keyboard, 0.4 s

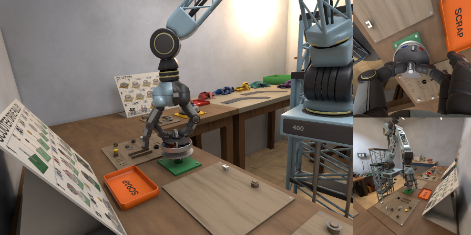R -25 229 628, 0 100 0, -99 0 -11, 16, tips 0 -24 159, 30 95 176, 0 16 159, -30 94 176. Base. Camera 321, -2 26 97, 100 9 0

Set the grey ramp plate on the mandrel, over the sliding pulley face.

> r7 z2 thumb 0 -6 3 middle 0 8 3
